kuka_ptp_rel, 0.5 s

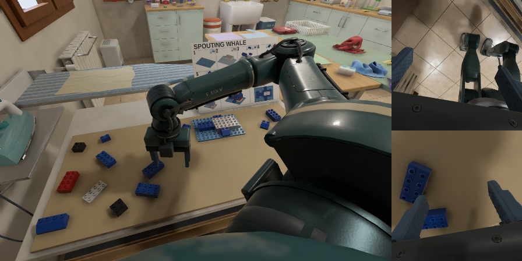R joints 92 61 -103 126 -96 80 -68, 362 -234 895, 1 -1 -100, -73 -68 0, 79. L joints -6 121 33 126 -51 90 -133, 300 282 1126, 0 0 -100, 0 -100 0, 110. Torso joints 380. Base. Head -45 43. Camera 88 -59 1314, 52 -52 -68, -71 -71 0

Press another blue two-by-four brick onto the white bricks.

R: PTP_REL {A1 -0.39, A2 -15.15, A3 1.14, A4 -2.31, A5 0.88, A6 0.07, A7 17.36}
L: PTP_REL {A1 0.13, A2 0.18, A3 0.20, A4 -0.22, A5 0.31, A6 0.23, A7 -0.05}
SET_torso({t1 -2.0})
